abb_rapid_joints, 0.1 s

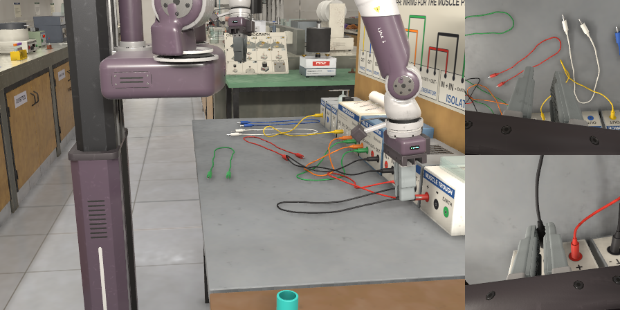R joints 15 51 30 76 7 17 -22, 491 -293 849, 10 1 -99, 0 100 1, 11. L joints 60 15 30 97 6 47 -90, 242 469 1048, -1 -19 -98, 42 89 -17, 24. Torso joints 799. Base. Camera 56 -1256 1217, 9 96 -28, 100 -9 -1
T_ROB_R: MoveAbsJ [14.8,51.3,30.4,76.2,7.4,16.7,-21.9], vmax, fine, tool0;
T_ROB_R: g_MoveTo 10.5;
T_ROB_L: MoveAbsJ [60.4,15.0,30.3,97.4,6.3,47.1,-90.1], vmax, fine, tool0;
T_ROB_L: g_MoveTo 23.9;
Set_torso [798.8];
Set_base [0.0,0.0,0.0];

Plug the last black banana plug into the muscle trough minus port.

T_ROB_R: MoveAbsJ [14.3,54.7,29.2,72.7,7.5,17.1,-21.5], vmax, fine, tool0;
T_ROB_R: g_MoveTo 0.0;
T_ROB_L: MoveAbsJ [60.5,14.9,30.4,97.5,6.3,47.1,-90.3], vmax, fine, tool0;
Set_base [0.1,0.1,0.0];
